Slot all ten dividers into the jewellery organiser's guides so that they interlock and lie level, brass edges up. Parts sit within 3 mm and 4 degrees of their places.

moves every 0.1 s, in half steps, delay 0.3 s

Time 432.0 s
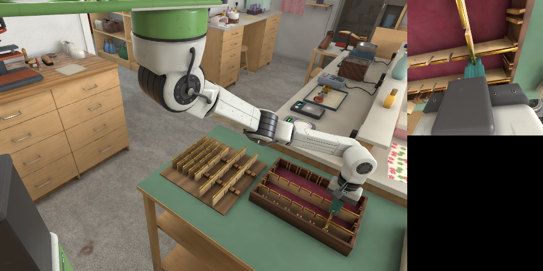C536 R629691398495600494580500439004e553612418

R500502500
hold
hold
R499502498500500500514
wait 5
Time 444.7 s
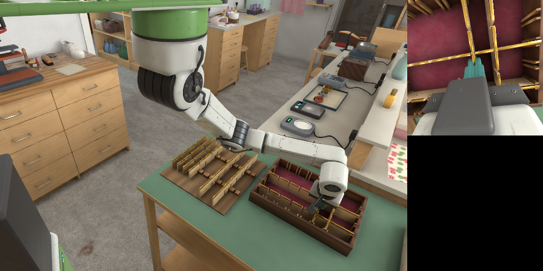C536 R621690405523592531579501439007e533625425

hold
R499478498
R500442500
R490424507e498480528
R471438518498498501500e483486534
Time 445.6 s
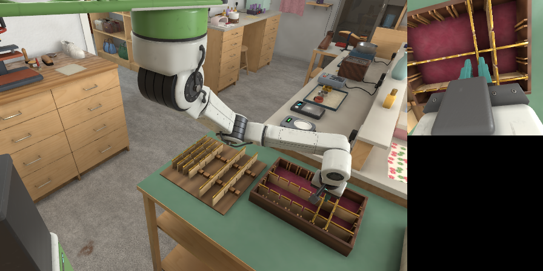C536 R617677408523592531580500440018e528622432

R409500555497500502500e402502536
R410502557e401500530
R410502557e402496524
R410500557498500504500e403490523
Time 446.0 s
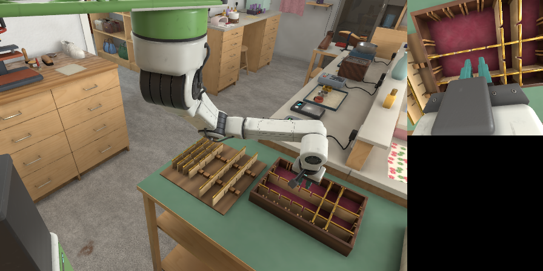C536 R597674420522593529579500439018e509624440

R409500555e402484519
R411500554497498502500e401480517
R411500554497498502500
R412500556498500504500
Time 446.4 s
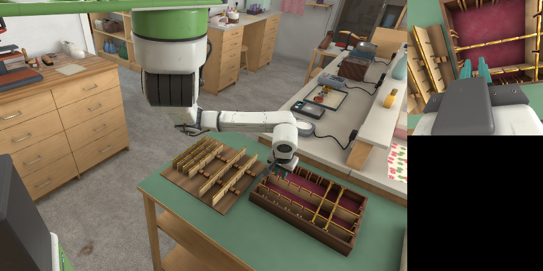C536 R580674431521594528579500439018e487622445

R411500554
R411500554497500502500
R411500554497500502500
R412500556497500502500
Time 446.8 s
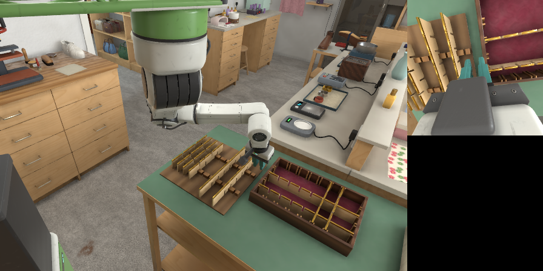C536 R559674444519595526580501439018e466617446

R412502556
R409508555497500502500e421454483
R409514555
R411518554498500504500
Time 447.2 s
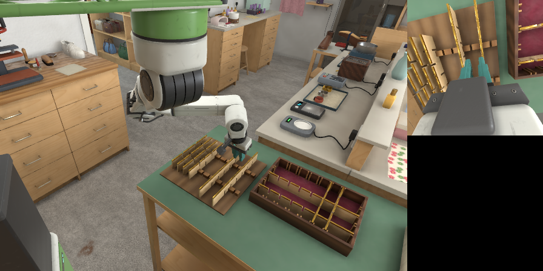C536 R540674455518595524580500439018e447609443

R422518549
R442514536498500501500
R464510521
hold
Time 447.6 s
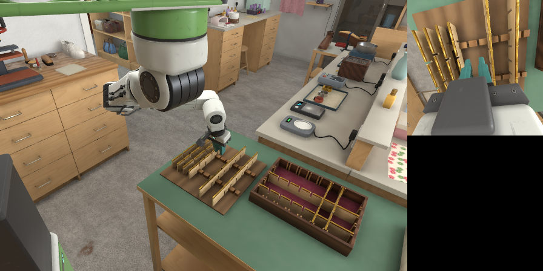C536 R524677465517596523580500439018e433601439

hold
hold
hold
hold
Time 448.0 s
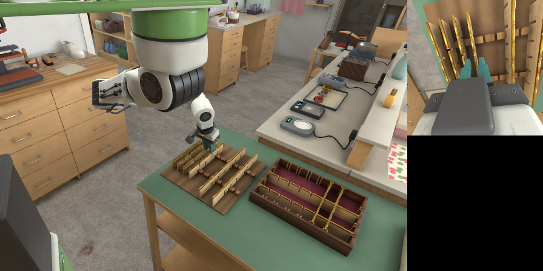C536 R517679469517596522580500439018e430599437

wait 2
R501518502
R502536503
R503546500
R500544500
R500534500
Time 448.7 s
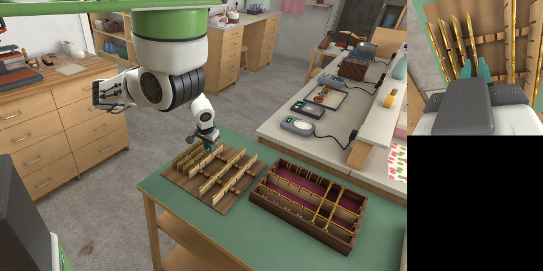C536 R517681470517596522580500439018e431601437

R500522500
R500510500
hold
hold
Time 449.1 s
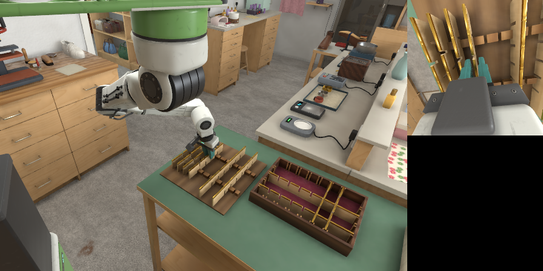C536 R518690470517596522580500440018e433605435

R500500500499500498482
hold
R500500500500500500500
hold
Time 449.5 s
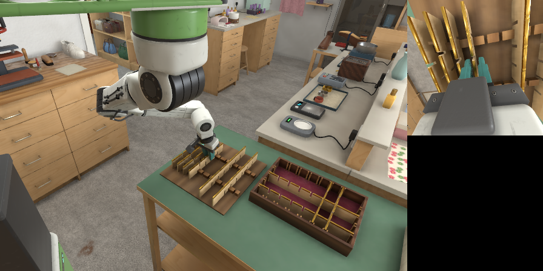C536 R518691470517596522580499439018e433605435

hold
hold
hold
hold
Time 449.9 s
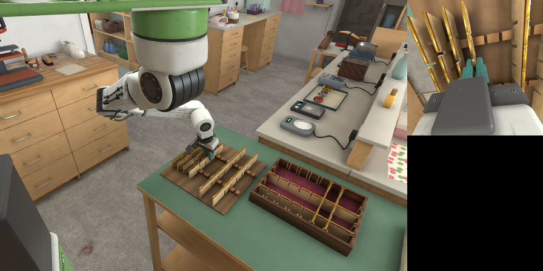C536 R518691470517596522580500439005e433605435

R500486500
R500462500
R500436500
R499414498e483454517
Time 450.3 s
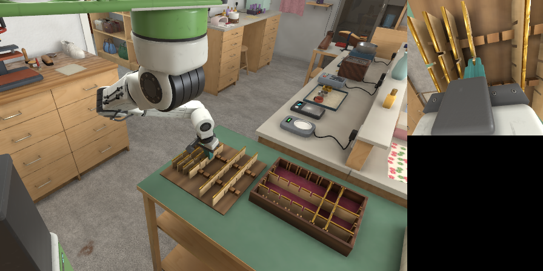C536 R518689470517596522580500439004e433605435

R505414496500504500500
R514432492500512500500
R526456484500522500500
R537472476498532501500
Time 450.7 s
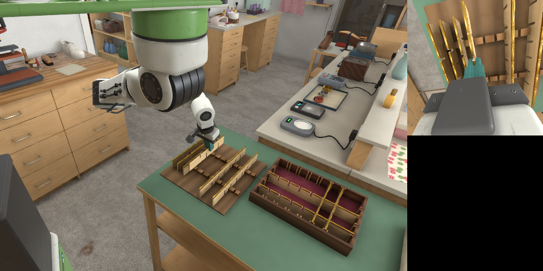C536 R518674469517596522579500439004e430596438

R543484474500538500500
R546492474500540500500
R545498473500540500500
R545500473500540500500
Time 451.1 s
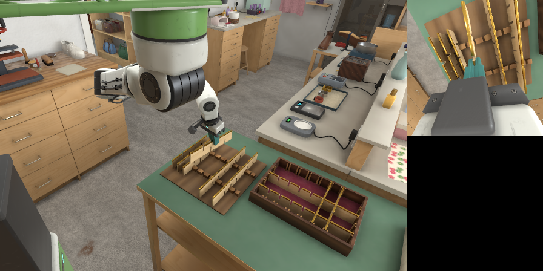C536 R526667465522596517561500421004e433592444

R543500471500540500500
R542500472500540500500
R542500472500540500500
R542500472500540500500
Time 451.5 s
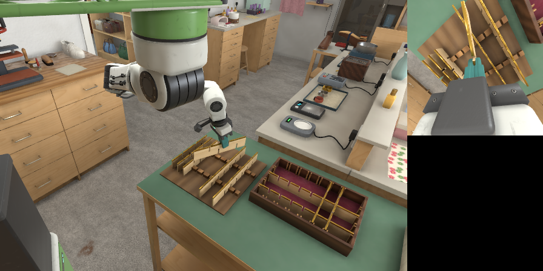C536 R536667459526596510536500407004e439590450

R542500472500540500500
R542500472500540500500
R543498474500540500500
R542498472500540500500
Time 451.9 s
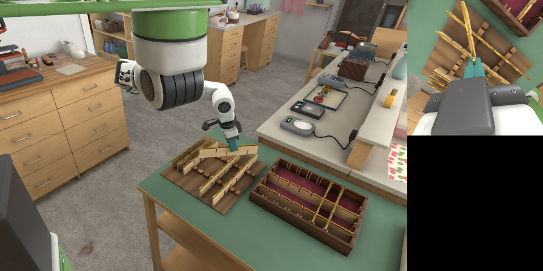C536 R543667454527596503510500401004e447589455

R542498472500538500500
R542500472499538498500
R542500472500540500500e554492520
R542500472500540500500e556492519
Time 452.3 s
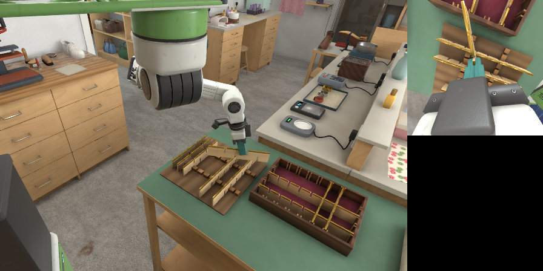C536 R552667448527596495481500402004e458588460

R542498472500540500500
R540498474500540500500
R540500474500540500500
R539500472500538500500
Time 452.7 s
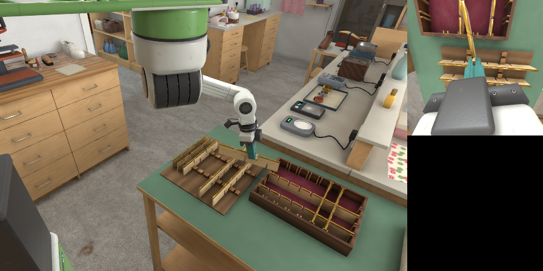C536 R561667442524596487453500412004e469586464

R539500472500538500500
R540498474500540500500
R540498474500540500500
R540498474500540500500
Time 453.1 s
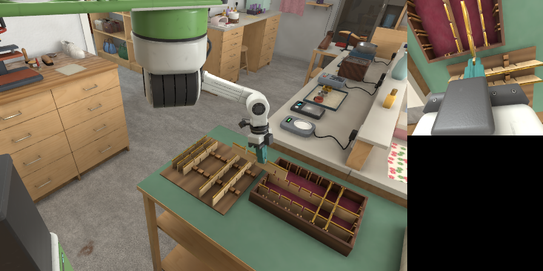C536 R570667437519596480430499429004e481587466

R540500474500540500500e563498499
R540500474502538499500e562496497
R538500475502538499500e563496494
R538498475500540500500
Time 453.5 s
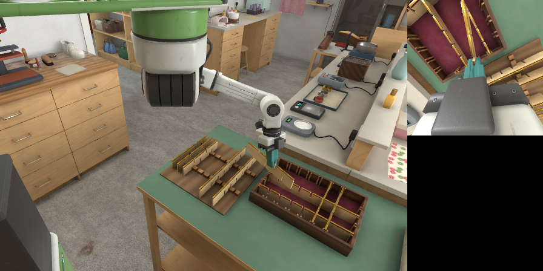C536 R578667431512596475412499453004e494587466

R538498475500540500500
R538500475500540500500
R538500475500540500500
R540500474500538500500
